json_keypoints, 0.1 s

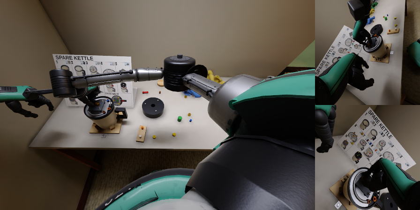R 528 32 169, 1 -2 -100, 97 -25 1, 4, tips 14 33 125, 16 58 126, 7 45 70, -10 41 62, -22 40 56. L 545 202 198, 1 0 -100, -16 99 0, 22, tips 15 -21 124, 15 -73 125, 6 -43 74, -10 -40 66, -21 -39 60. Base. Head -32 48. Camera 91 -42 567, 52 -35 -77, -53 -85 3
{"right": {"points": [527.2, 33.9, 289.2, 516.9, 34.5, 169.0, 540.1, 28.6, 169.4], "thumb": [13.5, 32.5, 124.5], "index": [16.0, 57.7, 125.8], "middle": [6.9, 45.2, 69.6], "ring": [-9.6, 41.5, 62.3], "little": [-21.8, 40.5, 55.9]}, "left": {"points": [544.3, 201.2, 317.6, 541.6, 222.3, 197.7, 548.4, 180.8, 197.6], "thumb": [14.8, -20.8, 124.1], "index": [15.5, -72.5, 125.2], "middle": [6.1, -43.1, 74.3], "ring": [-9.7, -40.1, 66.0], "little": [-21.1, -39.1, 59.8]}, "base": [0.0, 0.0, 0.000], "head": [-0.558, 0.838]}

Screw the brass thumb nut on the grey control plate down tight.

{"right": {"points": [527.3, 34.7, 288.7, 514.9, 35.9, 168.5, 542.2, 29.0, 169.0], "thumb": [16.5, 27.5, 124.5], "index": [15.0, 62.7, 125.8], "ring": [-9.6, 41.5, 61.5], "little": [-21.6, 40.5, 56.0]}, "left": {"points": [544.4, 201.4, 317.5, 541.7, 222.6, 197.6, 548.5, 180.9, 197.5], "thumb": [14.6, -20.9, 124.1], "index": [15.4, -71.4, 125.6], "middle": [6.1, -43.3, 74.2], "ring": [-9.8, -40.1, 65.1], "little": [-21.5, -39.7, 59.3]}, "base": [0.1, 0.1, 0.000]}
